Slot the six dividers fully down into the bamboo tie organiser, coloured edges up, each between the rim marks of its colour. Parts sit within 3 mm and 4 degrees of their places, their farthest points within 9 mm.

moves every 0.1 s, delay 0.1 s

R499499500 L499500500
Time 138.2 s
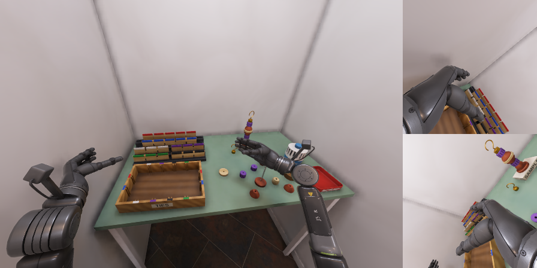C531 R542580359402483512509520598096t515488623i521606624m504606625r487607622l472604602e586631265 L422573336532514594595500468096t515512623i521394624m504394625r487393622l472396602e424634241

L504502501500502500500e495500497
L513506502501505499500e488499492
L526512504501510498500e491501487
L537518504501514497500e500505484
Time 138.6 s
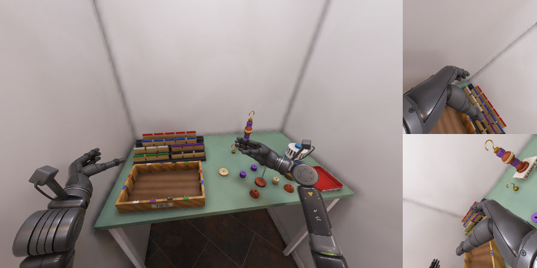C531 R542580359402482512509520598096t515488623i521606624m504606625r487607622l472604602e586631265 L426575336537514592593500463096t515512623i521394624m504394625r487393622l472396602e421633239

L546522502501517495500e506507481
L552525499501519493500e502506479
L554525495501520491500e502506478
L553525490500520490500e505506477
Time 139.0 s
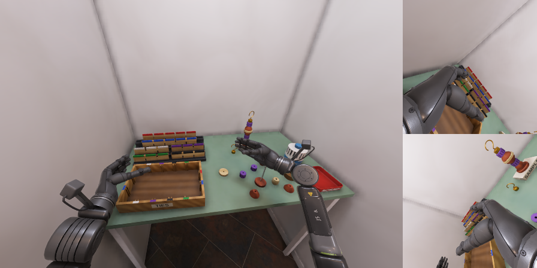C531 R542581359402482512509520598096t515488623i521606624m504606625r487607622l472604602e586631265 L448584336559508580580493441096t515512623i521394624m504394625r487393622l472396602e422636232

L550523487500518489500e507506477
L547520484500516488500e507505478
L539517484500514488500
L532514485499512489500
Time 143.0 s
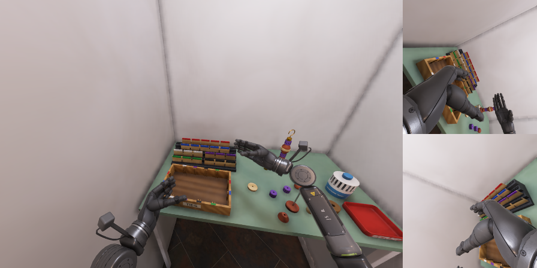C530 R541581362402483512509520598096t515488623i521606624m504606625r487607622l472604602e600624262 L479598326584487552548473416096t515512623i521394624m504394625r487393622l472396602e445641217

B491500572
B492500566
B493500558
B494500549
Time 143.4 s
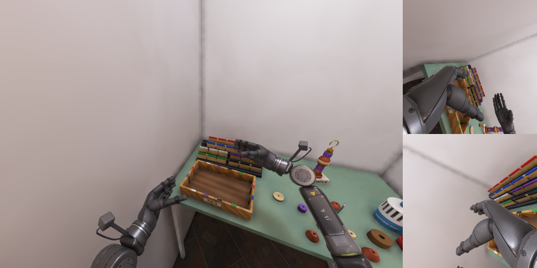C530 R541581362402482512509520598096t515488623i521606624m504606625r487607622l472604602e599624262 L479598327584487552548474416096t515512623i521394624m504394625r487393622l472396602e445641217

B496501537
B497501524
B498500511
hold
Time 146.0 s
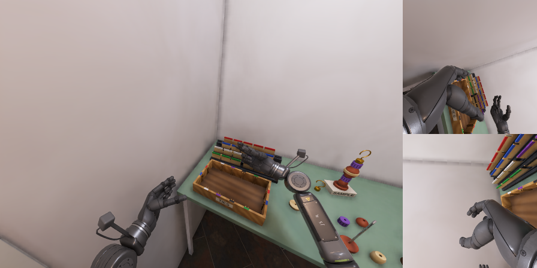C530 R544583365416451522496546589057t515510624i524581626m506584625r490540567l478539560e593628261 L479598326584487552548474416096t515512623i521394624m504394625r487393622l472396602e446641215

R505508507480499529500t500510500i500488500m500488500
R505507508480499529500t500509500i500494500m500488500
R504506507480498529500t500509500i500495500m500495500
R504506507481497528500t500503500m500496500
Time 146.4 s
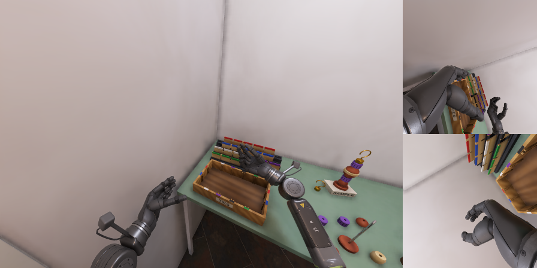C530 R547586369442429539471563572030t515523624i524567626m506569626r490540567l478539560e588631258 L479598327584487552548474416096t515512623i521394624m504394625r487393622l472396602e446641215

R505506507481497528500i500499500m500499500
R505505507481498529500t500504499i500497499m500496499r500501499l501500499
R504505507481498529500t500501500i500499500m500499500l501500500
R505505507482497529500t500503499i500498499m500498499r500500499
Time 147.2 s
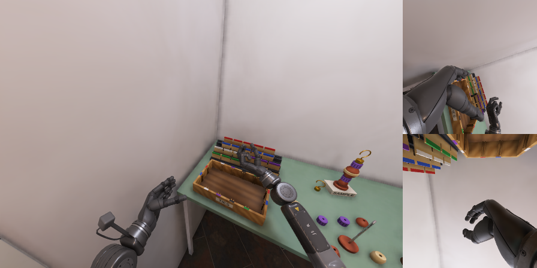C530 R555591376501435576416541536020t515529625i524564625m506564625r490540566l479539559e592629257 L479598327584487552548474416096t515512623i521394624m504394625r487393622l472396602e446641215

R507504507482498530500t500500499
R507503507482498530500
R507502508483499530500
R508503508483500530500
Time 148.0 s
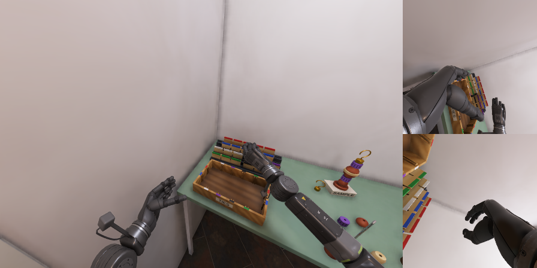C530 R564597383532498595409471530020t515529624i524564625m506565625r490540566l479539559e608615263 L479598326584487552548474416096t515512623i521394624m504394625r487393622l472396602e446641215

R510503510485505531500
R511504509485506531500e502495509
R512504509486507531500e500497508
R512504510487508531500e496501508
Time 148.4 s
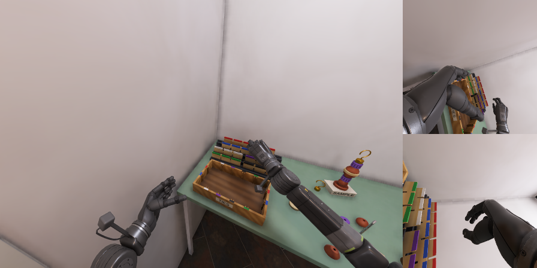C530 R569600387530533589432441544020t515529624i524564625m506565625r490540566l479539559e610612267 L479598326584487552548473416096t515512623i521394624m504394625r487393622l472396602e446641215

R512505510488509531500e492505509
R512505510488510531500
R512505509489512530500
R513505509489513530500
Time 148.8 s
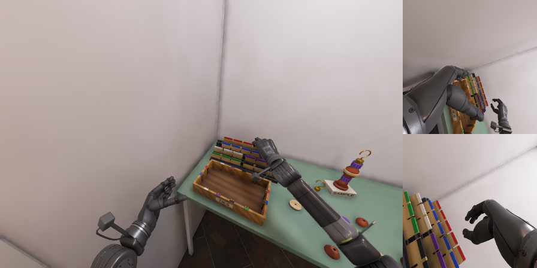C530 R574603390519560578470428563020t515529624i524564625m506565625r490540566l479539559e607614271 L479598326584487552548473416096t515512623i521394624m504394625r487393622l472396602e445641215

R512506509490514529500
R512506509492516527500
R511506507493515524500
R509505506494514521500
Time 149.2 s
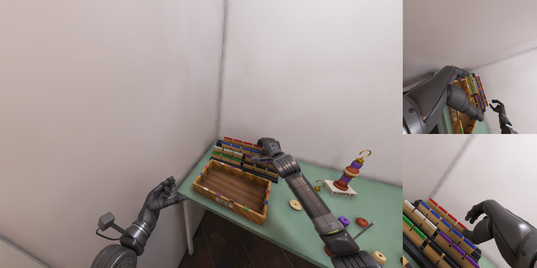C530 R580607393504575566515434574020t515529624i524564625m506565625r490540566l479539559e598620276 L479598326584487552548473416096t515512623i521394624m504394625r487393622l472396602e445641215

R508504505495512517500
R507503504496511515500
R506503504496511514500
R505503504497511513500
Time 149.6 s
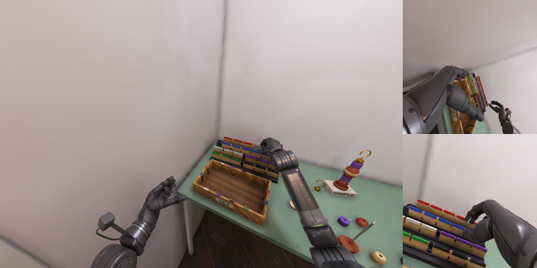C530 R584609395493579561545448572020t515529624i524564625m506565625r490540566l479539559e589624281 L479598326584487552548473416096t515512623i521394624m504394625r487393622l472396602e446641215

R503501503498507508500
R501500501499503503500
hold
hold
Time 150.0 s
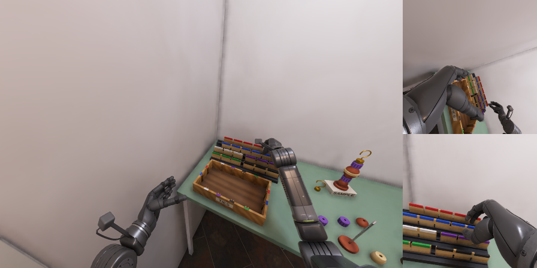C530 R585610396489580559559458568020t515529624i524564625m506565625r490540566l479539559e584625285 L479598326584487552548473416096t515512623i521394624m504394625r487393622l472396602e446641215

hold
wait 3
R498498500
hold
hold
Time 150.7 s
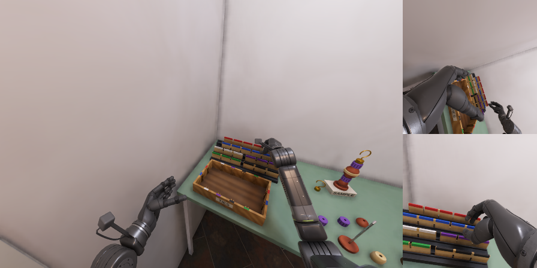C530 R585610396490580559559457568020t515529624i524564625m506565625r490540566l479539559e584625285 L479598326584487552548473416096t515512623i521394624m504394625r487393622l472396602e446641215

hold
R505509503e505499497
R511520507
R514529510
R514532511
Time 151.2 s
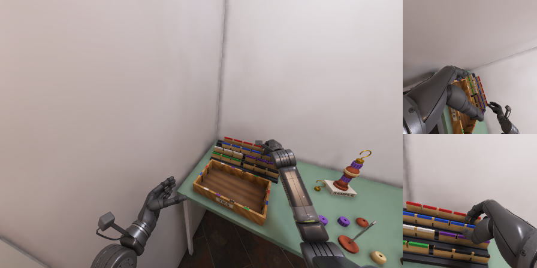C530 R588614398489580559559457568020t515529624i524564625m506565625r490540566l479539559e585625284 L479598326584487552548473416096t515512623i521394624m504394625r487393622l472396602e446641215

R510529510500501500500
R505520507
R501510504
hold
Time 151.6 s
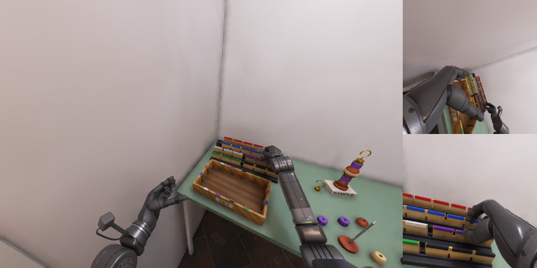C530 R592626402490580559560458568020t515529624i524564625m506565625r490540566l479539559e584626283 L479598326584487552548473416096t515512623i521394624m504394625r487393622l472396602e446641215

hold
hold
hold
R501507502
R503515504
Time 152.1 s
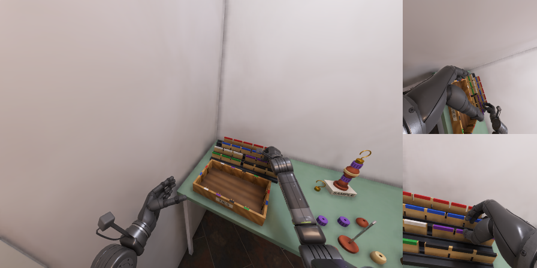C530 R592627402490580559560457568020t515529624i524564625m506565625r490540566l479539559e584626283 L479598326584487552548473416096t515512623i521394624m504394625r487393622l472396602e446641215

R503519503
R501518501
R499514499
R499508499
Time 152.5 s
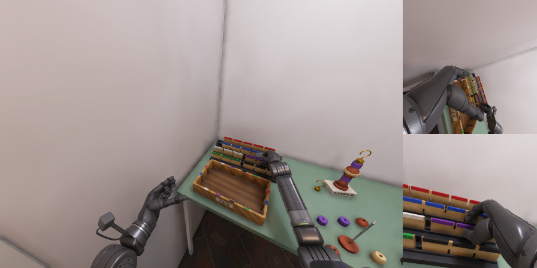C530 R594636403490580559560458568020t515529624i524564625m506565625r490540566l479539559e582627282 L479598326584487552548473416096t515512623i521394624m504394625r487393622l472396602e446641215

R499503500
hold
R499499500
hold
Rt500502500i500498500m500498500
Rt500504500i500496500m500496500
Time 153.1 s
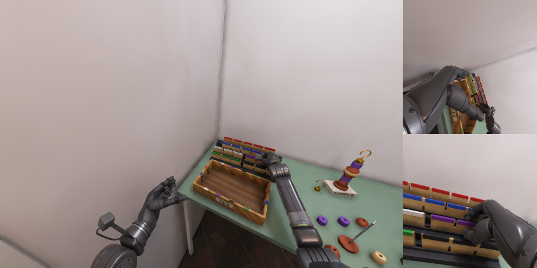C530 R594637403490580559560457568020t515529624i524564625m506565625r490540566l479539559e582628281 L479598326584487552548473416096t515512623i521394624m504394625r487393622l472396602e446641215

Ri500496500m500496500
Rt500503500i500496500m500496500
Rt500503500i500496500m500496500
Rt500503500i500495500m500496500
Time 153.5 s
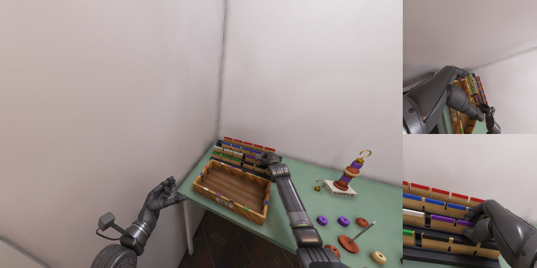C530 R594637403490580559560457568011t515533624i524559625m506560625r490540566l479539559e582628281 L479598326584487552548473416096t515512623i521394624m504394625r487393622l472396602e446641215

Rt500503500i500495500m500496500
Rt500503500i500495500m500496500
Rt499503500i500495500m500496500
Rt499499500m500495500
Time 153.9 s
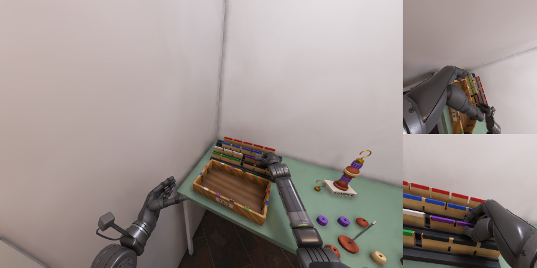C530 R594637403490580559560457568004t515536624i524554626m506555625r490540566l479539559e582628281 L479598326584487552548473416096t515512623i521394624m504394625r487393622l472396602e446641215

R499500500t501510497i498495498m500496498r500500499l500500499
Rt502521492i497491496m500492495r500500497l500500497
Rt504530486i497488494m499489493
Rr500500497l501500497
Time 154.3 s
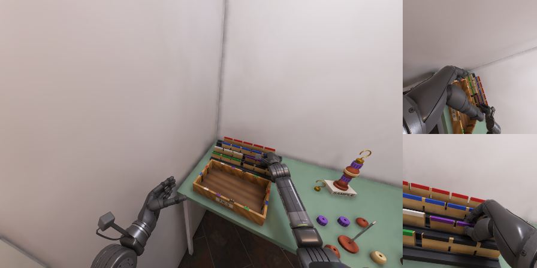C530 R594637403490580559560457568000t515538624i523552625m507554625r490540564l479539558e582628282 L479598326584487552548473416096t515512623i521394624m504394625r487393622l472396602e446641215

Ri496486494m499487493r500500497l501501498
R499499500t503527488l501501498
R499500500r500500497l500500498
hold
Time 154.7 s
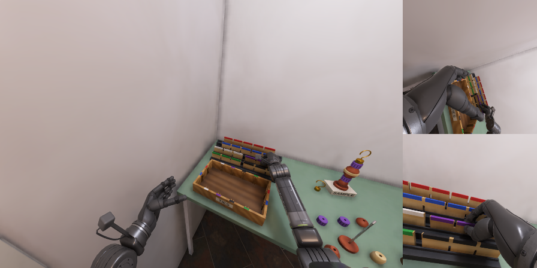C530 R594637403490580559560458568000t516539624i523552626m509553625r490540561l479540555e582628281 L479598326584487552548473416096t515512623i521394624m504394625r487393622l472396602e446641215

R499499500i497485493r500501497l500500498
R499491500
R499480500500499500500
R495468499499497500500t504527487i498486493m496486492r500501498l500501498
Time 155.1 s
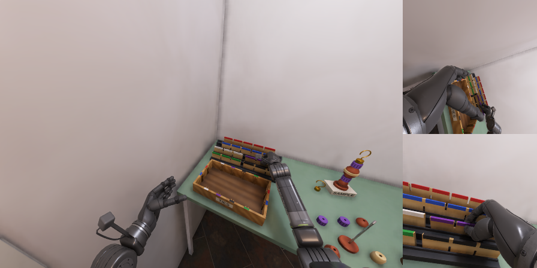C530 R594635403490580559560458568000t515538624i522552625m509553625r490541558l479540553e582628281 L479598326584487552548473416096t515512623i521394624m504394625r487393622l472396602e446641215

R490466496497493500500e522486505
R483475492494485500500t504528487i498487494m498488493r500501499
R477488489491478501500m502491495r499502499l500501500
R473496487490474501500
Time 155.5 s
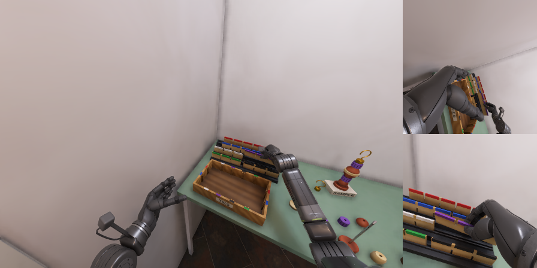C530 R588625401481584552548462579000t516538624i523552625m507551624r490542556l478541551e591622283 L479598326584487552548473416096t515512623i521394624m504394625r487393622l472396602e446641215

R471499487490472500500m497490494
R470499487491472500500
R469498487492472499500
R468499486493472499500t503528487m501491495
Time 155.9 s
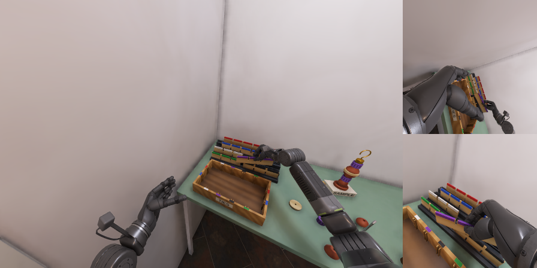C530 R575624395465589528513475596000t515538624i522552625m504551624r490543556l478542551e602612284 L479598326584487552548474416096t515512623i521394624m504394625r487393622l472396602e445641215

R467500486493472499500
R466500486494472499500
R465500486495472499500
R464500485496472500500
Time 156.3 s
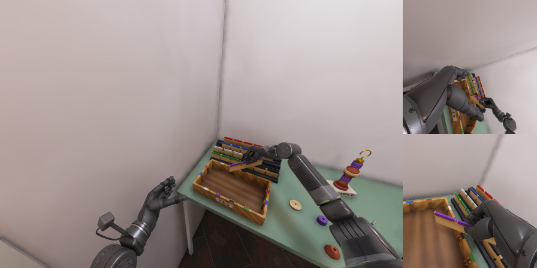C530 R561625388460592505473484595000t515538624i522552625m505552624r490543556l478542551e604606289 L479598326584487552548473416096t515512623i521394624m504394625r487393622l472396602e445641215

R463500484497472500500
R463502484498472501500
R464504484498473502500
R468505486498476503500
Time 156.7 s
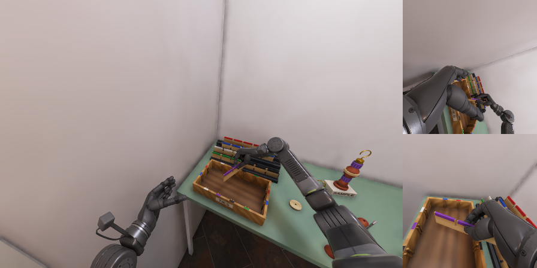C530 R545626380463591482434487574000t515538624i522552625m505552624r490543556l478542551e596605299 L479598326584487552548473416096t515512623i521394624m504394625r487393622l472396602e446641215

R474505488499481503500
R480505491500486502500
R485505493500491502500
R491502496
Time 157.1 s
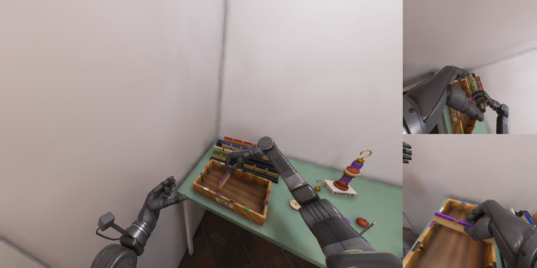C530 R536629376464590474420485558000t515538624i522552625m505552624r490543556l478542551e590606303 L479598326584487552548473416096t515512623i521394624m504394625r487393622l472396602e446641215

hold
R500499499500500500500
hold
hold
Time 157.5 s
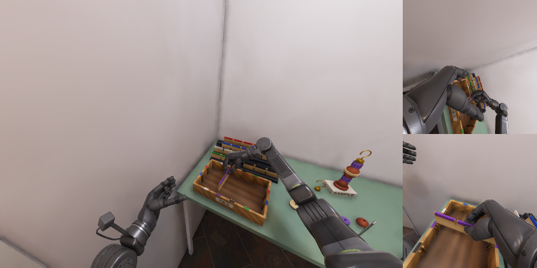C530 R535629375464589473419485557000t515538624i522552625m505552624r490543556l478542551e589607303 L479598326584487552548473416096t515512623i521394624m504394625r487393622l472396602e446641215

Rt502528487m500491496l501498502
hold
hold
Rm499490495l502498502
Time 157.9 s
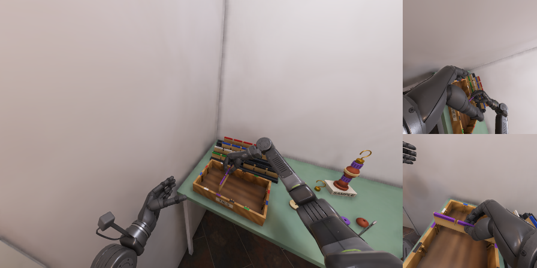C530 R535629375464589473419485557000t515539624i522552625m506553625r490543556l478540552e589607303 L479598326584487552548473416096t515512623i521394624m504394625r487393622l472396602e446641215

hold
hold
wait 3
R498501500500499499500
R497503500500498498500
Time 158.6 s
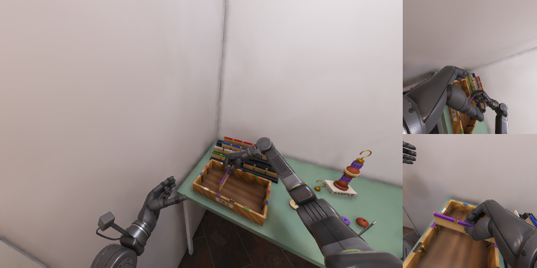C530 R535629375464589473419485557000t515539624i522552625m505553625r490543556l479539554e589607303 L479598326584487552548473416096t515512623i521394624m504394625r487393622l472396602e446641215

hold
hold
hold
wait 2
R499504499
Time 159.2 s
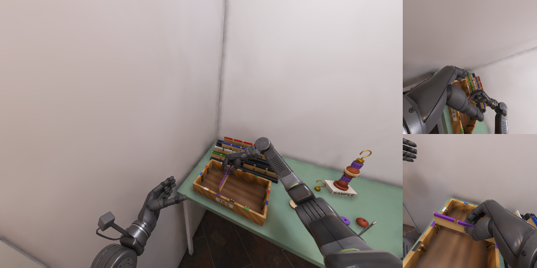C530 R535630375466590472418486556000t515539624i522552625m505553625r490543556l479539554e588606304 L479598326584487552548473416096t515512623i521394624m504394625r487393622l472396602e446641215

R499509499
R499511499
R500509500
R500505500
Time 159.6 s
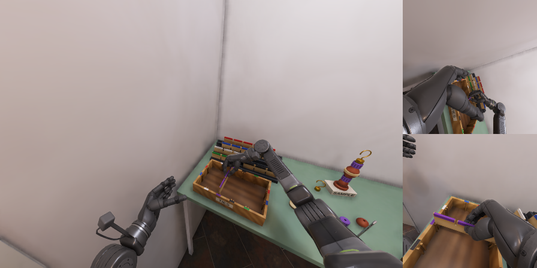C530 R535634375466590472418486556000t515539624i522552625m505553625r490543556l479539554e588607304 L479598326584487552548473416096t515512623i521394624m504394625r487393622l472396602e446641215

R499503499
hold
R499500499
hold
hold
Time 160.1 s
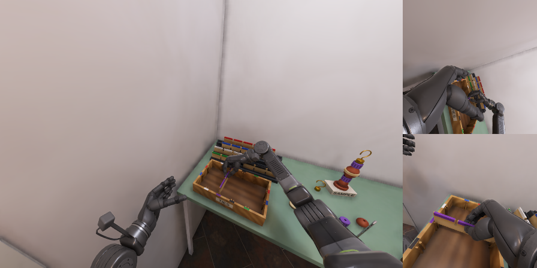C530 R535635375466590472418486556000t514539624i522552625m505553625r490543556l479539554e588608303 L479598326584487552548473416096t515512623i521394624m504394625r487393622l472396602e446641215

R500499500
R501499502
R501499503
hold
R500501501
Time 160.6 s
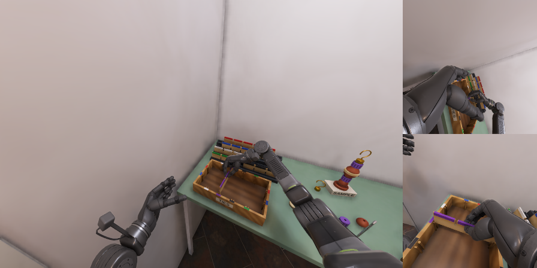C530 R535635376466590472418486555000t515539624i522552625m505553625r490543556l479539554e587607304 L479598326584487552548473416096t515512623i521394624m504394625r487393622l472396602e446641215

R501502501
R501504501
R500505501
R500506501
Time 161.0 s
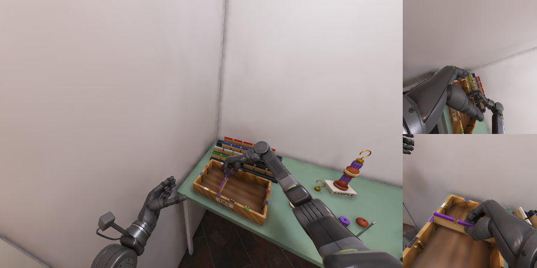C530 R535636376466590472418486555000t515539624i523553625m505553625r490543556l479539554e587608305 L479598327584487552548474416096t515512623i521394624m504394625r487393622l472396602e446641215

R500506501
R500506500
R500506500
R499506500
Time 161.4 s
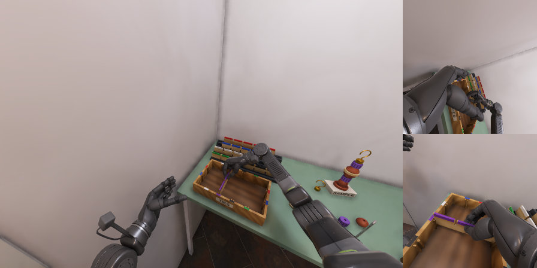C530 R535639376466590472418486555000t515539624i523553625m505553625r490543556l479539554e587609304 L479598327584487552548473416096t515512623i521394624m504394625r487393622l472396602e446641215

R500506500
R500506500
R500506500
R500506500
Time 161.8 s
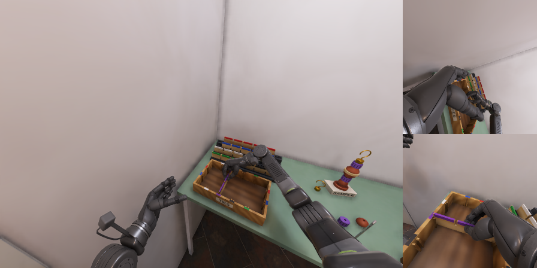C530 R535641376466590472418486555000t515539624i523553625m505553625r490543556l479539554e587609303 L479598327584487552548473416096t515512623i521394624m504394625r487393622l472396602e446641215

R500506500
R500506500
R500506500
R500506500
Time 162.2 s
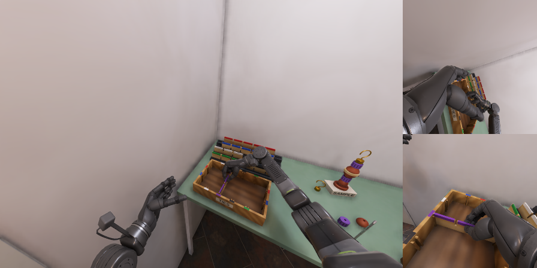C530 R535644376466590472418486555000t515539624i523553625m505553625r490543556l479539554e586610303 L479598326584487552548473416096t515512623i521394624m504394625r487393622l472396602e446641215

R500506500
R500505500
R499505500
R499505500
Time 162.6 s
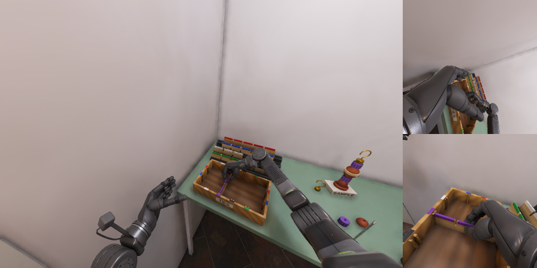C530 R535646376466590472418486556000t515539624i523553625m505553625r490543556l479539554e586611303 L479598326584487552548473416096t515512623i521394624m504394625r487393622l472396602e446641215

hold
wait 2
R499501500t502524490i498488495m500491496l500499500
R499499499t501510496i499495498m500496498l500499500
R499499499t500499500i500501500m500501500l500501500
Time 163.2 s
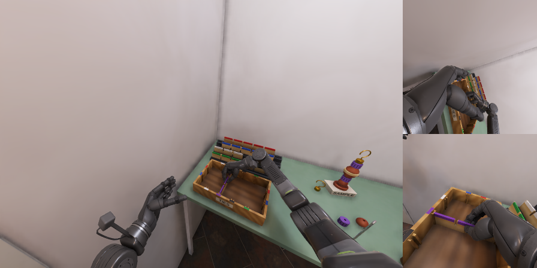C530 R535646376466590473418486556000t515539624i523553625m504553625r490543556l479538554e585611303 L479598327584487552548474416096t515512623i521394624m504394625r487393622l472396602e446641215

R499497500t500499500l500501500
R499487499t500499500i500502500m500502500
R499476499501501500500t500499500i500502500m500502500l501500500
R500464499502508501500t500496500i500505500m500505500r500500501l501500501
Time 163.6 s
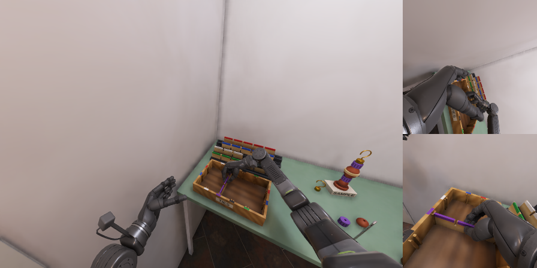C530 R535645376466590472418486555004t515536624i523555626m504555625r490543556l478539554e586610302 L479598326584487552548473416096t515512623i521394624m504394625r487393622l472396602e446641215

R502459500503517501500t500493500i500509500m501508500r500499502l501500503
R509462508504523502500m501507500r500498506
R516469518505525502500i501505500m501505500r500499503l500500503
R521478526505526502500m501502500r500498506l500501503
